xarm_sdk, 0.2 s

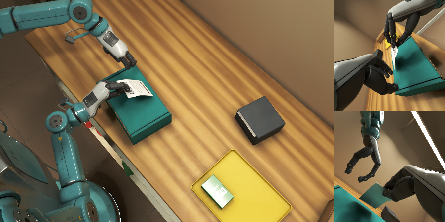R 473 5 948, 83 -19 -53, 52 -11 85, 0, tips 15 38 124, 22 48 125, 3 50 125. L 544 93 923, 14 -5 -99, -13 99 -7, 30, tips 15 -24 125, 21 -69 125, 5 -69 126. Base. Camera 217 -461 1858, 29 31 -90, 71 -71 -2
right.set_servo_cartesian([472.6, 4.9, 947.8, 121.9, 0.2, 77.4])
right.set_gripper_position(0)
right.move_thumb(15.3, 38.2, 124.1)
right.move_index(21.8, 48.0, 124.9)
right.move_middle(3.4, 50.2, 124.8)
left.set_servo_cartesian([543.9, 92.8, 922.7, -175.8, 7.5, -171.8])
left.set_gripper_position(266)
left.move_thumb(15.1, -24.4, 124.7)
left.move_index(21.2, -69.3, 125.4)
left.move_middle(4.5, -69.4, 125.6)
base.move(0.0, 0.0, 0.0)

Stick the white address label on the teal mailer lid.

right.set_servo_cartesian([470.3, 5.2, 926.8, 122.0, 0.1, 77.5])
right.move_thumb(16.3, 51.2, 119.2)
right.move_index(20.2, 39.4, 121.6)
right.move_middle(4.8, 46.7, 122.6)
left.set_servo_cartesian([546.5, 48.8, 907.7, -178.2, 9.4, -174.2])
left.set_gripper_position(264)
left.move_thumb(14.9, -24.0, 124.8)
left.move_index(21.2, -69.6, 125.4)
left.move_middle(4.5, -69.5, 125.7)
